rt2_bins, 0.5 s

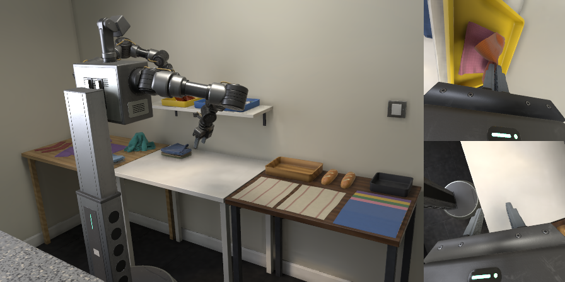R 360 -257 1060, 16 50 -85, 98 -3 17, 50. L 712 202 1256, 67 13 -73, 73 7 68, 4. Base. Camera -1066 -1552 1645, 73 62 -29, 63 -77 -6

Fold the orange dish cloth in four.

0 128 128 128 128 128 128 139 120 130 117 124 123 121 241 128 128 128
